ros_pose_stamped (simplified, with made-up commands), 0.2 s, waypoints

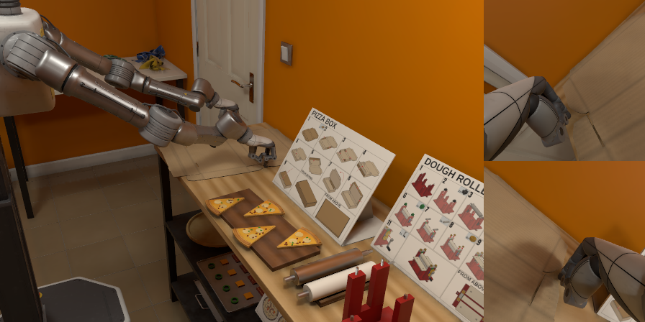R 826 -205 15, 15 -10 -98, 98 -9 16, 0, tips 23 48 87, 19 50 134, 6 47 80, -11 43 71. L 866 204 22, 17 7 -98, -98 9 -16, 0, tips 23 -48 87, 19 -51 134, 7 -47 80, -11 -43 71. Base. Camera 82 -1601 810, 38 81 -44, 91 -42 0
right_pose: {position: {x: 0.8265, y: -0.2046, z: 0.0154}, orientation: {x: 0.738, y: 0.669, z: 0.020, w: 0.088}}
right_gripper: {position: 0.0000}
right_thumb: {thumb_x: 0.0225, thumb_y: 0.0477, thumb_z: 0.0866}
right_index: {index_x: 0.0188, index_y: 0.0505, index_z: 0.1341}
right_middle: {middle_x: 0.0064, middle_y: 0.0471, middle_z: 0.0801}
right_ring: {ring_x: -0.0107, ring_y: 0.0433, ring_z: 0.0715}
left_pose: {position: {x: 0.8665, y: 0.2041, z: 0.0221}, orientation: {x: -0.673, y: 0.734, z: -0.032, w: 0.086}}
left_gripper: {position: 0.0000}
left_thumb: {thumb_x: 0.0226, thumb_y: -0.0480, thumb_z: 0.0866}
left_index: {index_x: 0.0187, index_y: -0.0508, index_z: 0.1342}
left_middle: {middle_x: 0.0066, middle_y: -0.0473, middle_z: 0.0802}
left_ring: {ring_x: -0.0107, ring_y: -0.0435, ring_z: 0.0714}
base: {forward: 0.0000, left: 0.0000, turn_left: 0.000}

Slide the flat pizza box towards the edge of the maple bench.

right_pose: {position: {x: 0.8268, y: -0.2039, z: 0.0113}, orientation: {x: 0.738, y: 0.669, z: 0.020, w: 0.089}}
right_thumb: {thumb_x: 0.0223, thumb_y: 0.0480, thumb_z: 0.0868}
right_index: {index_x: 0.0184, index_y: 0.0514, index_z: 0.1347}
right_middle: {middle_x: 0.0071, middle_y: 0.0468, middle_z: 0.0804}
right_ring: {ring_x: -0.0107, ring_y: 0.0433, ring_z: 0.0714}
left_pose: {position: {x: 0.8668, y: 0.2036, z: 0.0137}, orientation: {x: -0.673, y: 0.734, z: -0.032, w: 0.086}}
left_thumb: {thumb_x: 0.0226, thumb_y: -0.0481, thumb_z: 0.0873}
left_index: {index_x: 0.0181, index_y: -0.0524, index_z: 0.1348}
left_middle: {middle_x: 0.0066, middle_y: -0.0473, middle_z: 0.0801}
left_ring: {ring_x: -0.0108, ring_y: -0.0435, ring_z: 0.0713}
